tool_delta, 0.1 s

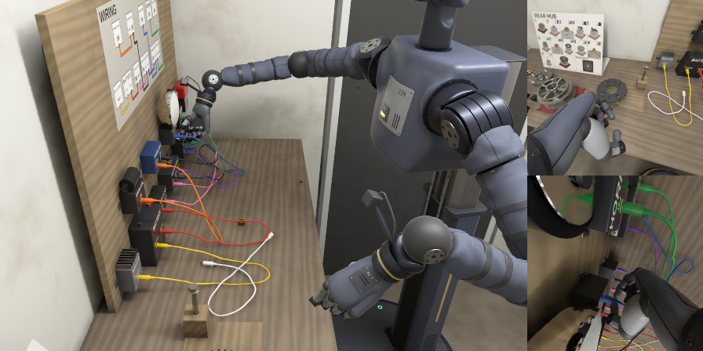R -266 608 1271, -46 29 -84, 3 95 31, 3, tips 17 33 106, 18 58 109, 7 45 63, -11 43 56, -22 42 50. L 133 590 571, -14 84 52, 84 -17 51, 10, tips 18 -29 107, 17 -65 108, 7 -43 74, -10 -40 66, -21 -39 59. Base. Camera 781, 1 51 86, 100 -1 0

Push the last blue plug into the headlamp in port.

R500500501500500500508t500494500i499508499m500499505r500500503l500499501 L499500500500500500499t500500500i500500500m500500500r500500500l500500500 B500500500
